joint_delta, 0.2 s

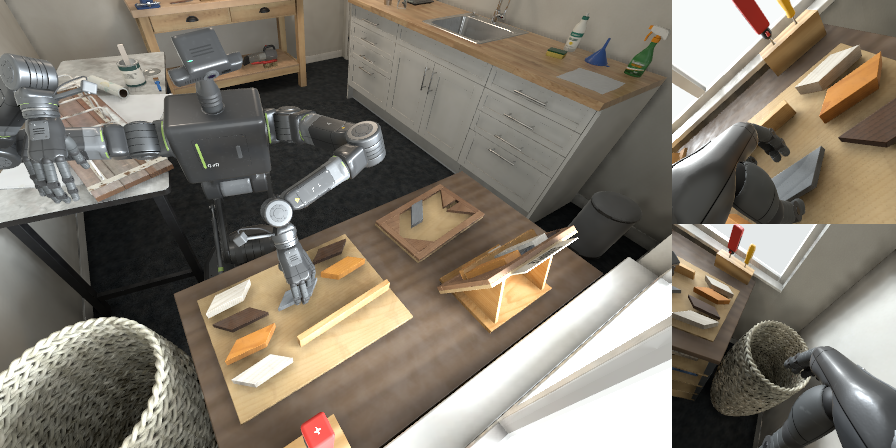R joints 144 75 -71 126 -74 109 -126, 328 -303 314, 0 0 -100, 100 0 0, 96, tips 15 -12 123, 21 106 124, 4 106 125, -13 107 122, -28 104 102. L joints 118 34 -111 106 62 -74 94, 571 135 49, 0 0 -100, -97 -25 0, 55, tips 15 -11 124, 23 -82 125, 6 -82 125, -10 -40 66, -21 -39 60. Torso joints 158. Base. Camera 1029 107 794, -65 20 -73, 26 96 3

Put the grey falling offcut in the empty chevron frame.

L490498497500488504507487t500491500i501508500m500508500r500500499l500500500 B500500500
